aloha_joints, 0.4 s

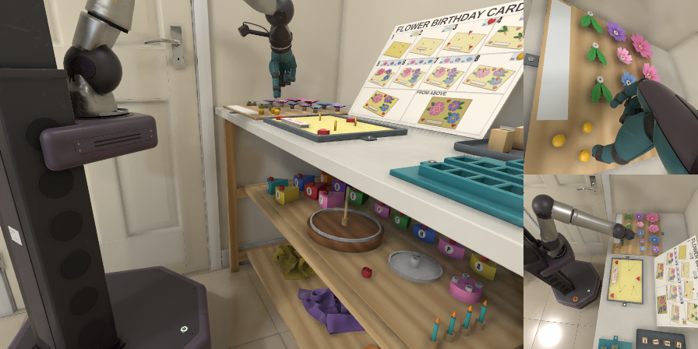R joints 52 26 17 95 32 46 -79, 502 -231 850, -4 -2 -100, 93 37 -4, 42, tips 15 8 125, 15 86 125, 7 44 74, -10 41 66, -21 39 60. Torso joints 504. Base. Camera -352 -697 901, 81 50 -31, 52 -85 0
[0.908, 0.448, 0.295, 1.661, 0.550, 0.803, -1.383, 0.44, 0.015, 0.008, 0.125, 0.015, 0.086, 0.125, 0.007, 0.044, 0.074, -0.010, 0.041, 0.066, -0.021, 0.039, 0.060, 0.504, 0.000, 0.000, 0.000]

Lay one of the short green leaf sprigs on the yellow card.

[0.775, 0.653, 0.379, 1.403, 0.421, 0.998, -1.525, 0.44, 0.015, 0.008, 0.125, 0.015, 0.086, 0.125, 0.007, 0.044, 0.074, -0.010, 0.041, 0.066, -0.021, 0.039, 0.059, 0.504, 0.000, 0.000, 0.000]
